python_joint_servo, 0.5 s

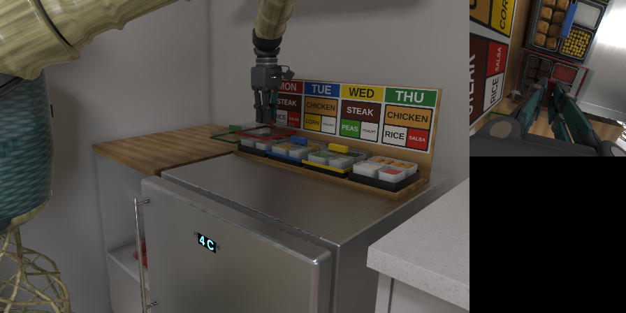R joints 117 25 57 95 -66 -69 -40, 779 -40 117, 1 0 -100, -99 -16 -1, 13. Torso joints 606. Base. Camera 77 -925 315, 53 80 -27, 83 -56 -1
arm.servo_j([2.041, 0.429, 0.999, 1.655, -1.154, -1.202, -0.703])
arm.gripper.move(0.013)
torso.move(0.606)
base.move(0.000, 0.000, 0.000)

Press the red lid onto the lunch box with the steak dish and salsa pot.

arm.servo_j([2.022, 0.429, 0.988, 1.656, -1.171, -1.181, -0.699])
arm.gripper.move(0.000)
